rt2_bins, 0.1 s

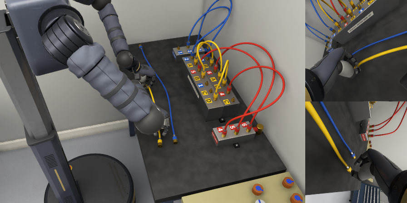R 348 -227 899, -23 -54 -81, 92 -38 0, 9, tips 15 30 124, 15 64 125, 6 44 74, -10 40 66, -21 39 60. L 418 62 898, 0 3 -100, -100 -2 0, 1, tips 15 -35 124, 16 -57 125, 7 -44 67, -10 -41 59, -22 -40 53. Base. Camera 9 -914 1888, 28 63 -72, 91 -41 0

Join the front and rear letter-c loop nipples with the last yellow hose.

0 128 128 121 126 129 124 230 128 128 128 128 128 128 128 128 128 128 128 128 128 128 128 128 128 128 128 128 128 255 128 128 128 128 128 128 128 128 128 128 128 128 128 128 128 128 128 128
